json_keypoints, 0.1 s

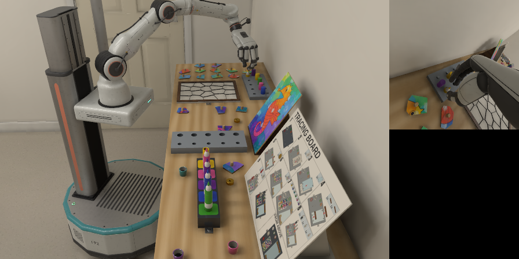R 626 461 82, 4 -3 -100, 73 -68 5, 29, tips 21 42 176, 34 91 178, 9 92 178, -14 57 94, -31 56 84. Base. Camera 869 -1342 766, -25 82 -52, 96 28 -2
{"arm": {"points": [621.6, 464.3, 201.7, 608.4, 477.9, 80.7, 643.9, 444.5, 82.9], "thumb": [20.9, 41.5, 176.4], "index": [33.6, 91.5, 177.9], "middle": [8.8, 91.8, 177.8], "ring": [-13.7, 56.9, 94.1], "little": [-30.6, 55.9, 84.3]}, "base": [0.0, 0.0, 0.000]}

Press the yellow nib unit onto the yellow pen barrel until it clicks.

{"arm": {"points": [622.5, 463.9, 194.5, 609.5, 477.3, 73.5, 644.8, 444.2, 75.7], "thumb": [20.7, 41.8, 176.1], "index": [33.6, 91.0, 177.8], "middle": [8.8, 92.0, 177.5], "ring": [-13.7, 57.0, 94.2], "little": [-30.4, 55.9, 84.3]}, "base": [0.0, -0.1, 0.000]}
